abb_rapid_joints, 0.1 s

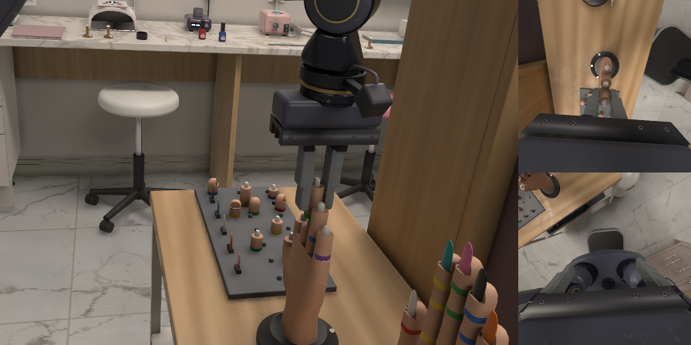R joints -39 15 22 77 -16 106 59, 287 -2 443, 0 0 -100, 0 -100 0, 110. L joints 2 32 2 78 -23 71 -58, 536 267 201, 0 0 -100, -91 -42 0, 17. Torso joints 507. Camera 552 -333 493, -12 90 -41, 98 18 9
T_ROB_R: MoveAbsJ [-38.6,15.4,22.2,77.5,-15.9,105.6,59.0], vmax, fine, tool0;
T_ROB_R: g_MoveTo 110.0;
T_ROB_L: MoveAbsJ [2.0,32.3,2.4,77.8,-22.6,71.3,-57.6], vmax, fine, tool0;
T_ROB_L: g_MoveTo 17.5;
Set_torso [507.2];

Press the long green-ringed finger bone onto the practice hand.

T_ROB_L: MoveAbsJ [2.3,32.7,2.3,78.7,-22.8,69.9,-57.5], vmax, fine, tool0;
T_ROB_L: g_MoveTo 0.2;
